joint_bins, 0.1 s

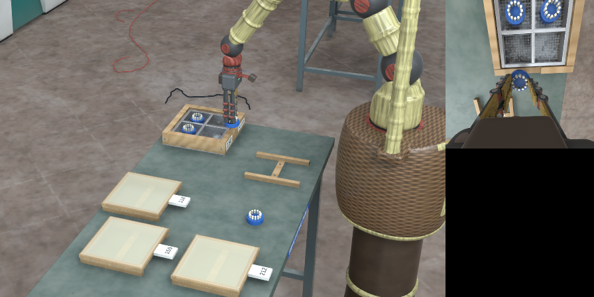R joints 3 35 32 77 0 36 -15, 659 -32 133, -1 0 -100, 21 -98 0, 39. Torso joints 419. Camera -536 1979 1372, 45 -73 -51, -85 -52 0

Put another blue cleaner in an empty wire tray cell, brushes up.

132 137 123 117 128 135 124 60 128
